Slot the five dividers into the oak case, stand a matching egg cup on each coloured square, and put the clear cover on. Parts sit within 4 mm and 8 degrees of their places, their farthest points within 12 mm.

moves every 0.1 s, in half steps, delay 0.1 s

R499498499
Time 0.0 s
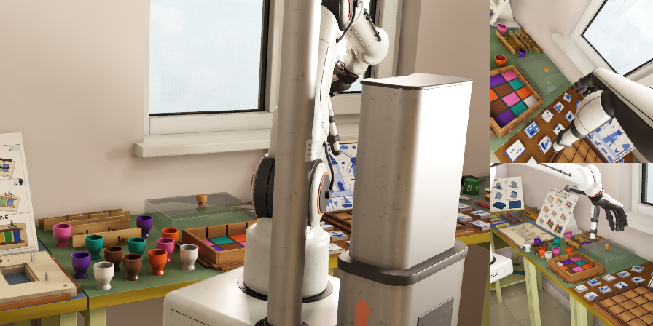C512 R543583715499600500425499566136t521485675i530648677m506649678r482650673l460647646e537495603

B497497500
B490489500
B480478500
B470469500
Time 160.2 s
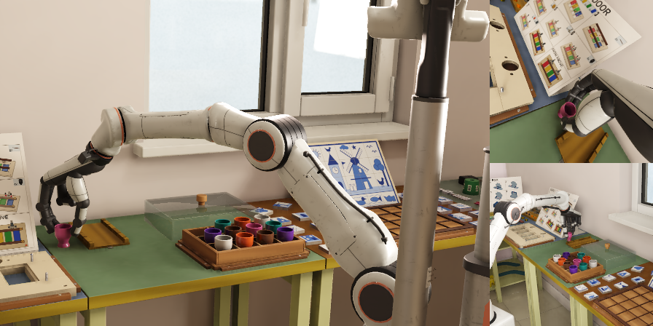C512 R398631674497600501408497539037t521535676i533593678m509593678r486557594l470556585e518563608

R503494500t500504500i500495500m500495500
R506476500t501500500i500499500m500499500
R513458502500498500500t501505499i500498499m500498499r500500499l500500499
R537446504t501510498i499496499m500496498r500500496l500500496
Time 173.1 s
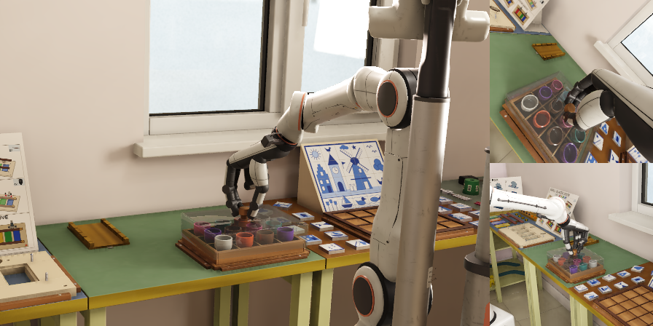C512 R505618681497600502423496564017t521548676i533587678m508586678r486561579l469560572e573533569

R501508499
R501506499
R501504499
R500502500
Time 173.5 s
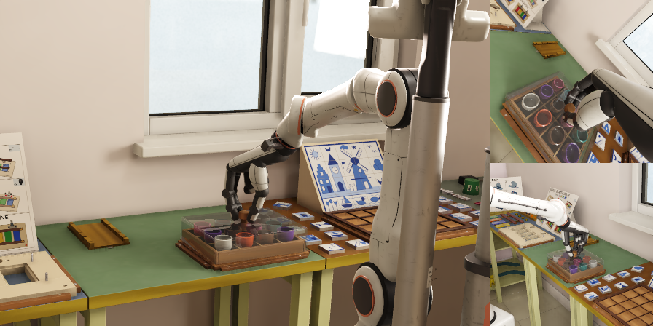C512 R505621681497600502423496564017t521548676i533587678m508586678r486561579l469560572e573533570

R500500500
R501500499
R501500499
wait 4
R501502499t501516495i499491497m500492497
R501500499t500499500i500499500m500499500
Ri500501500m500501500
R500496500t500499500i499502500m500502500
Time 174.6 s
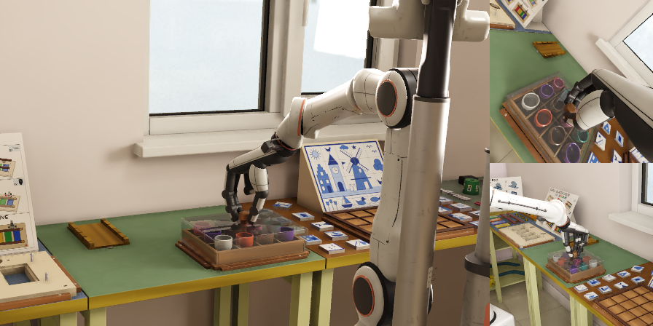C512 R505621681497600502423496564019t521547677i534587678m508587678r486561579l469560572e573533570

R500494500t500499500i499502500m500502500
R500488500t500498500i500502500m500502500
R501478499t500491500i500508500m500508500r500498505l501498505
R504466496t501486500i500513500m500513500
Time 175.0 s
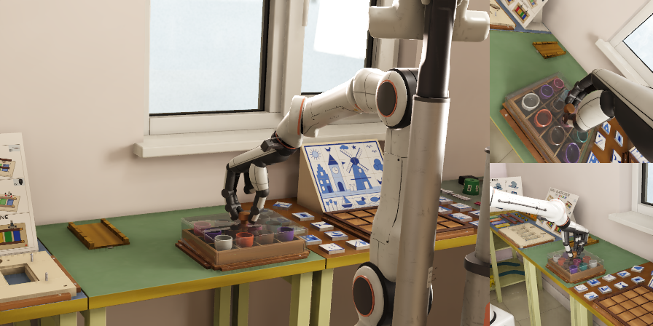C512 R505620681497600502423496564024t521544677i533590678m508589678r486561579l469560572e573533569

R509454489t501483500i500517500m500516500r500497509l501497508
R512446481t500487500i500513500m500513500r500499506l500499505
R520442468t500492500r500500505l500500504
R529444460i500502500r500500503l501500502
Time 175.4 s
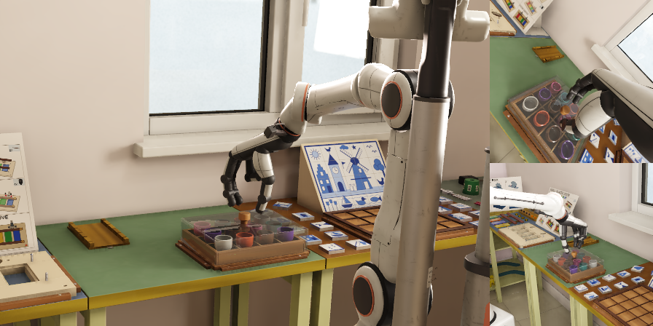C512 R506611679496600503423496564059t521527677i533608678m509607678r486558588l469556580e575534565

R530454456r500500503l501500502
R527466459l501500502
R524476467r500499502l500500502
R518484475l500499502
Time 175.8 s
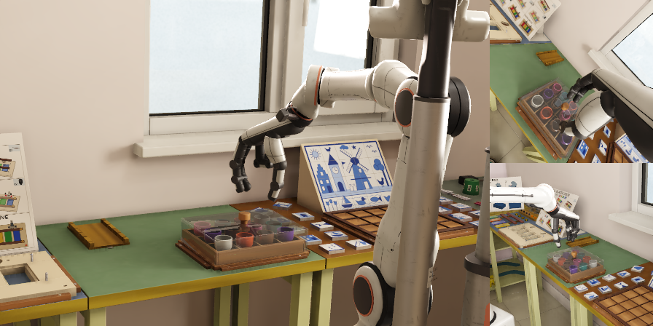C512 R512601670496600503423495564065t521523677i533610678m509610678r486558592l470556583e579535554

R511494485r500499501
R503498494
Rl501500500
hold
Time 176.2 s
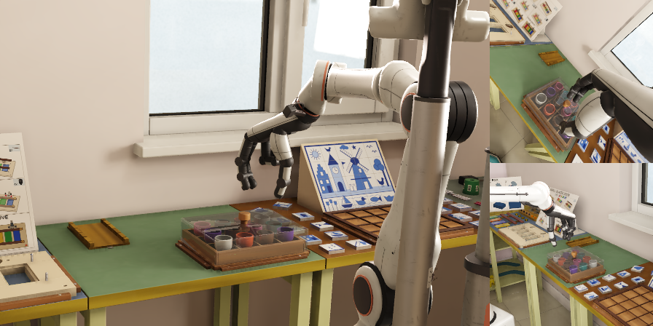C512 R515599666496600503423495564065t521523677i533610678m509610678r486557594l469555585e580536550

hold
hold
R501500501
hold
hold
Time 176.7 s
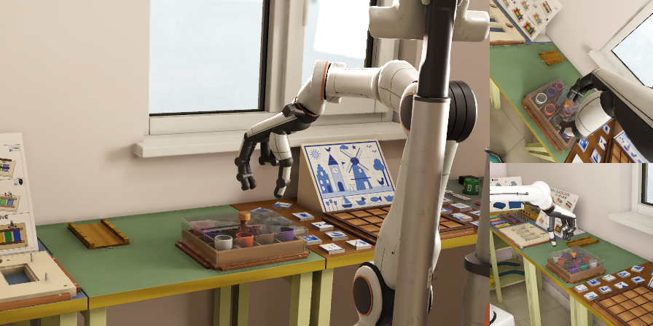C512 R515599666497600502423496564065t521523677i533610678m509610678r486557594l470555585e580536551

hold
hold
hold
hold
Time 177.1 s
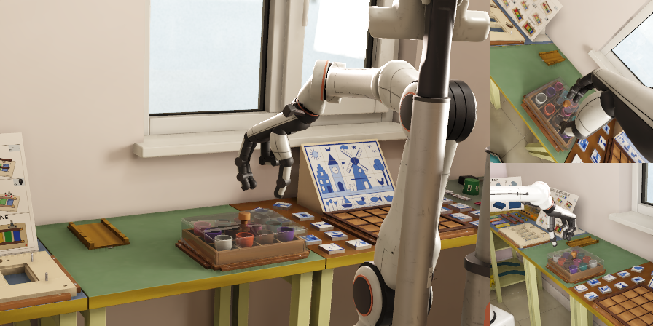C512 R515599666497600502423496564065t521523677i533610678m509610678r486557594l470555585e580536551

hold
hold
hold
hold
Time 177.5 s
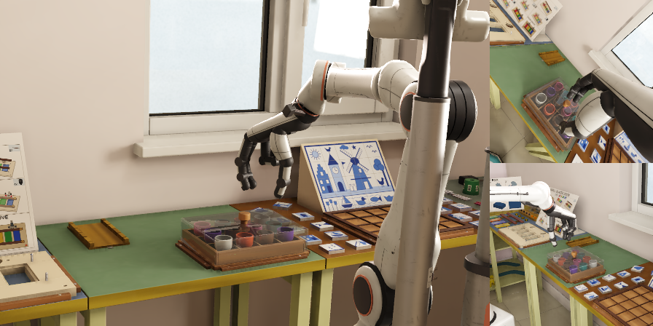C512 R515599666497600502423496564065t521523677i533610678m509610678r486557594l470555585e580536551

done
